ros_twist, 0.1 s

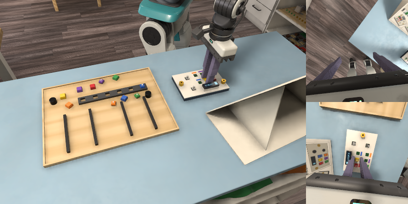R 296 -443 35, 0 0 -100, -68 73 0, 21. L 441 0 234, 0 0 -100, 0 -100 0, 128. Base. Camera 342 -1037 552, -25 60 -76, 91 41 3

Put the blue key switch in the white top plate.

right_twist: {linear: {x: -0.008, y: -0.004, z: 0.084}, angular: {x: 0.00, y: 0.00, z: 0.00}}
right_gripper: {position: 0.029}
left_twist: {linear: {x: 0.000, y: 0.000, z: 0.000}, angular: {x: 0.00, y: 0.00, z: 0.00}}
left_gripper: {position: 0.128}
cmd_vel: {linear: {x: 0.000, y: 0.000}, angular: {z: 0.00}}
